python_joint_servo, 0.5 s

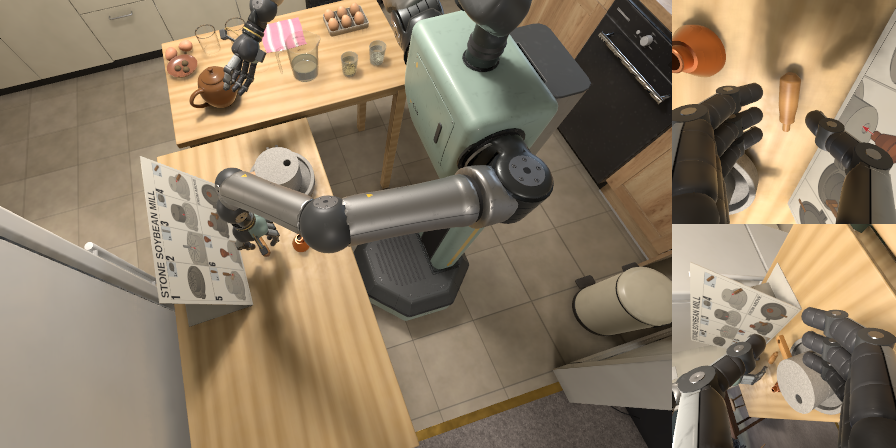R joints -16 127 -27 113 19 16 -96, 562 -412 253, 65 45 -61, -33 -56 -76, 33, tips 0 -26 145, 23 24 147, 0 24 147, -23 25 146. L joints 97 2 -122 65 -65 22 -11, 601 28 78, -5 -1 -100, 97 23 -5, 39, tips 0 29 145, 23 -27 147, 0 -27 147, -23 -27 147. Torso joints 809. Base. Camera 460 474 1065, -8 -40 -91, -96 28 -4
right.servo_j([-0.277, 2.216, -0.470, 1.965, 0.328, 0.284, -1.667])
right.gripper.move(0.033)
right.move_thumb(0.000, -0.026, 0.145)
right.move_index(0.023, 0.024, 0.147)
right.move_middle(0.000, 0.024, 0.147)
right.move_ring(-0.023, 0.025, 0.146)
left.servo_j([1.700, 0.036, -2.122, 1.138, -1.126, 0.390, -0.193])
left.gripper.move(0.039)
left.move_thumb(0.000, 0.029, 0.145)
left.move_index(0.023, -0.027, 0.147)
left.move_middle(0.000, -0.027, 0.147)
left.move_ring(-0.023, -0.027, 0.147)
torso.move(0.809)
base.move(0.000, 0.000, 0.000)

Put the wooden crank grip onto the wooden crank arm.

right.move_index(0.023, 0.024, 0.146)
right.move_ring(-0.023, 0.024, 0.147)
left.servo_j([1.651, 0.021, -2.135, 1.098, -1.098, 0.362, -0.186])
